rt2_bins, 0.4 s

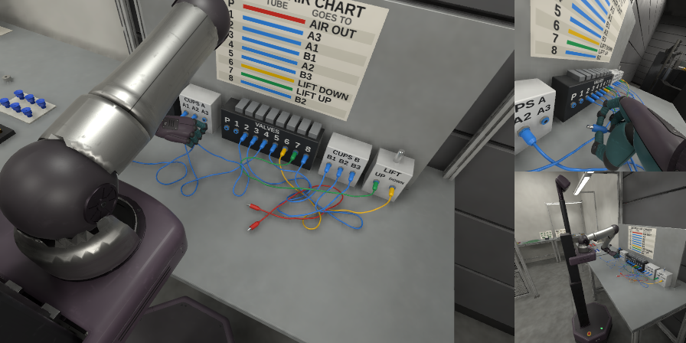R 493 129 965, 46 -16 -87, 28 -91 31, 1, tips 18 35 106, 24 56 108, 7 45 62, -10 43 55, -22 42 51. Base. Camera -39 -272 1584, 61 23 -76, 42 -90 7

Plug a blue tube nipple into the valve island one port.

0 162 82 107 119 126 87 254 128 128 128 127 127 127 128 128 128 128 128 128 128 128 128 128 128 128
